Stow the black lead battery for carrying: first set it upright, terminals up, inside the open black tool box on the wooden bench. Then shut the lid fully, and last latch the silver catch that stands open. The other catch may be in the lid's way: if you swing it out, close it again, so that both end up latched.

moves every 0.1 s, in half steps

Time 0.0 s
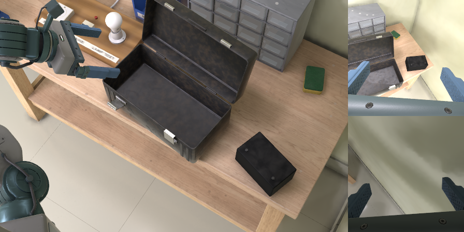C563 R527781212567573512535483408110e450753126 L456725401575560528541491409110e339734412

R497498499 L497498499
L512496507494502501500
L535492519485506501500
L567494535474512501500
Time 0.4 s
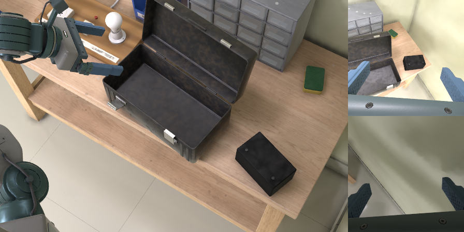C563 R527781212568573513535483408110e450754126 L459724403575561524539487409110e341733414

L593500547466516503500
L610514555461520503500
L616528554458520500500
L613542549457522498500
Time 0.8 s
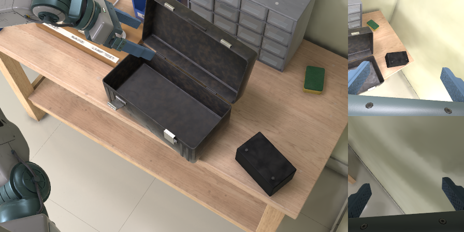C563 R527781213567573512535483408110e450754126 L477727412576565500529467410110e354731422

L609552544458520495500
L603562536459520493500
L599572531460518490500
R497498499 L595582524461516487500
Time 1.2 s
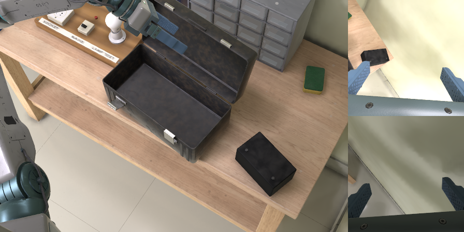C563 R527781213567573512535483408110e450754126 L495738418576560475517444419110e367737431

L591588519460514486500
L586594513459512484500
L577596508458508480500
L571600504459504477500
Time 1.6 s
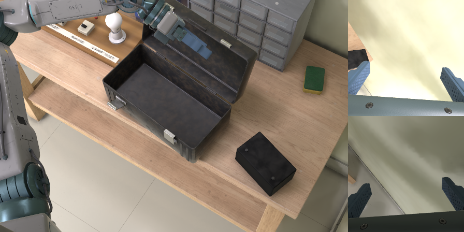C563 R527781213567573512535483408110e449751126 L510755421579544457506425434110e378748438

L565602498457498474500
L561606498456492472500e532618520
Re504510498 L556610496453486471500e523632511
L546610498453478471500e511614504
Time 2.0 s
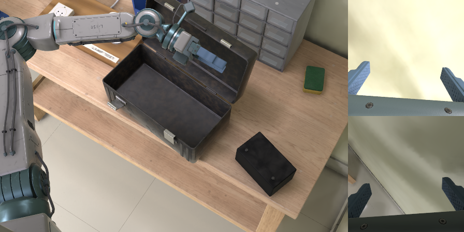C563 R527781213567573512535483408110e449751126 L521773421586518453494410456110e383770442

L536608501452468474500
L529608504455460479500
L519612509454450486500
L513610509455448493500
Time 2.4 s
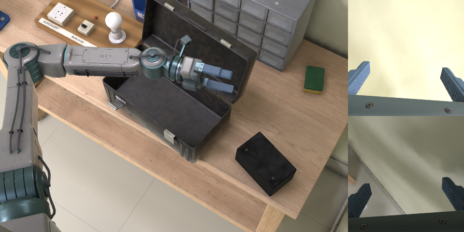C563 R527781213567573512535483408110e449752126 L527793422596495473490402481110e384794440

L507600510461450501500
L503588505468458506500
L502580504471462514500
L502592499468462522500
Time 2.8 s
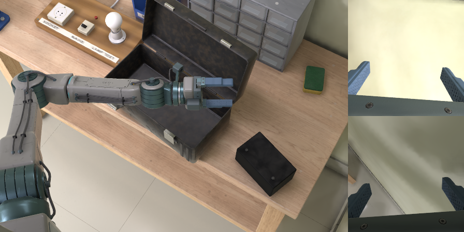C563 R527781213567573512535483408110e449752126 L528809423600497500497400499110e383816432

L503604496465460530500
L505614491463462539500
L510614484464468546500
L518610476464476550500
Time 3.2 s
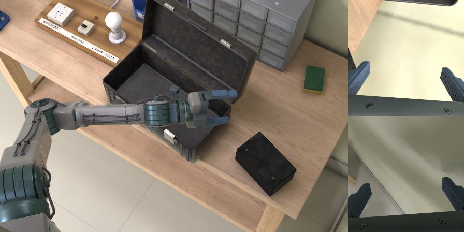C563 R527781213567573512535483408110e449752126 L529828422596521519517404522110e388837420

L526606470463482553500
L534598469462490555500
L542590467461496558500
R497498499 L548582466460500561500
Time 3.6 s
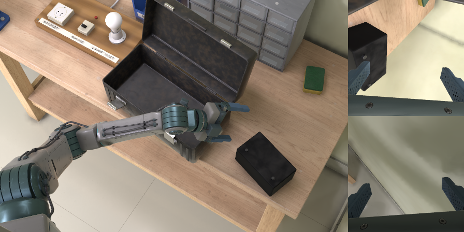C563 R527781213567573512535483408110e449751126 L536845417582554516544421543110e405852406

L553574466456502562500
L556560469455504565500
L555546472455506565500
L551528472455506565500
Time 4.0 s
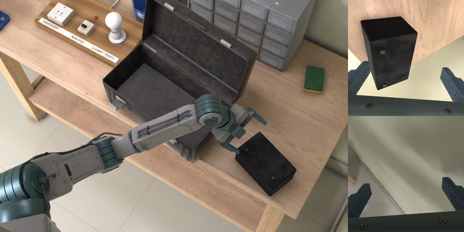C563 R527781212567573512535483408110e450752126 L546856411556583496568456558110e433853397

L543516473456504562500
L532502478462502555500
L519494484470502545500
L507492492482500528500
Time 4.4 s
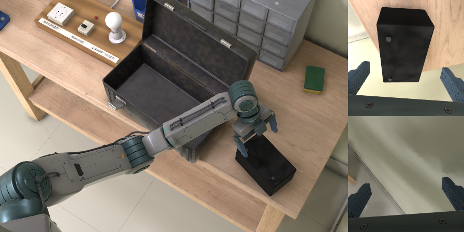C563 R528781213567573512535483408110e450753126 L552857408528593476578493562110e457842393

L500492496
L496496500
hold
hold
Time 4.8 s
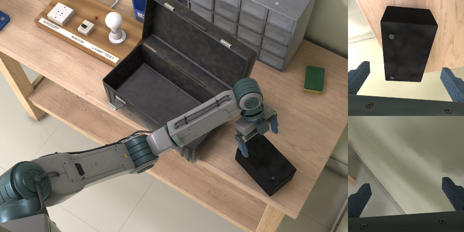C563 R527781213567573512535483408110e450753126 L552856407525593474578497563110e460840392

hold
hold
hold
L496496502
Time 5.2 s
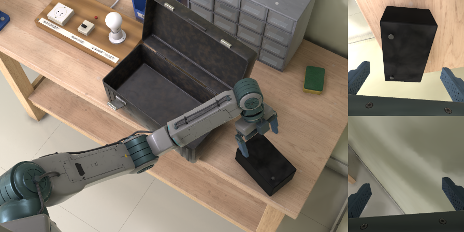C563 R528781213567573512535483408110e450753126 L552857407525593474578497563110e460840392

hold
hold
hold
hold
L505516496498500501500
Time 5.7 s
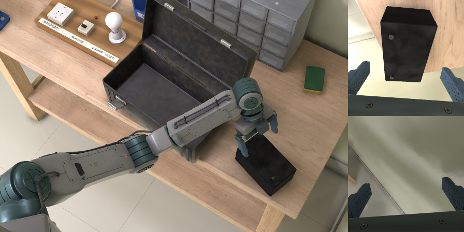C563 R527781213567573512535483408110e450752126 L552856407525593474578496563110e460840392

L510538489497500504500
L517564481
L520576477497500504500
L520578477
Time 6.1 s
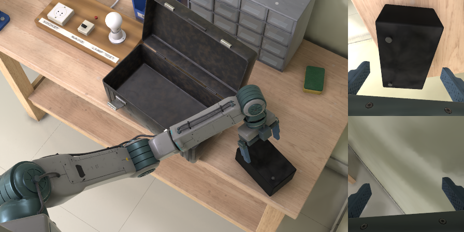C563 R527781213567573512535483408110e450753126 L554865405523593473578499563110e461842389

L517572479499500503500
L514566478
L513564481500500500500
L511558481
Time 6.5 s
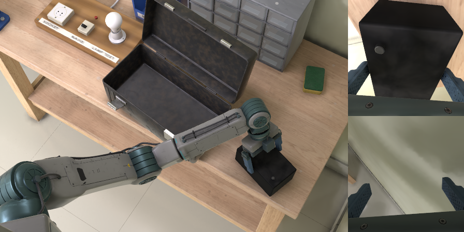C563 R527781213567573512535483408110e450753126 L557878401522594472578500563110e462843384

L511548486
L505530491
hold
hold
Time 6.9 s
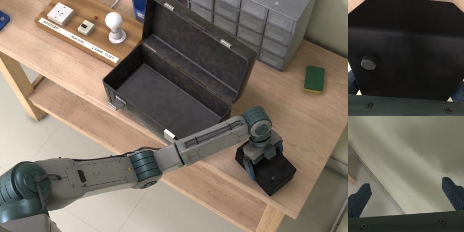C563 R528781213567573512535483408110e450753126 L559885399522594472578500563110e463844382

L498498501500500500470
hold
hold
hold
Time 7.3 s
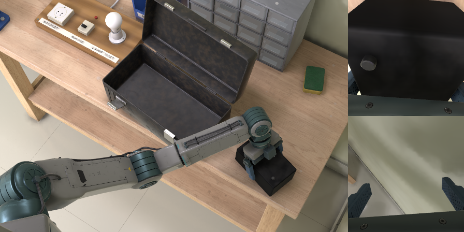C563 R527781213567573512535483408110e450753126 L559885399522594472578500563100e463844382

hold
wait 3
R497494499e500494500 L498492501
R497480499e500482500 L498480501e503482501
R496462500e496458502 L498460501e503464501
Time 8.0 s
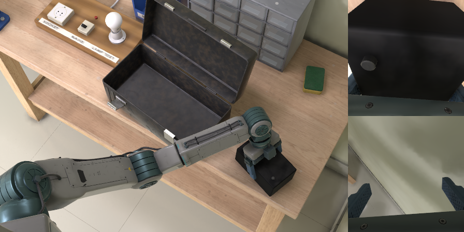C563 R528780213567573512535483408110e450752126 L559885399522594472578500563100e463844382

R495442498e486422504 L498438501e505448502
R490434498e481400507 L498416501e508438503
R486434493e486408507 L496406500e506438504
R485440492e497430504 L489402501e505438506
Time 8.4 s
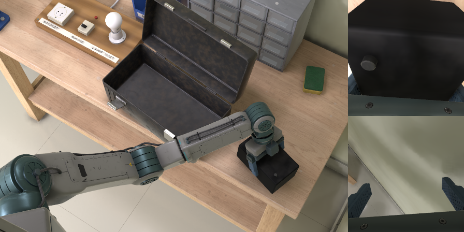C563 R529770214567573512535483408110e447738127 L560877400521594472578501563100e463836382

R489448490e508458498 L491412500e504438505
R494462492e524494495 L496430500e504444505
Re522506494
L496476497
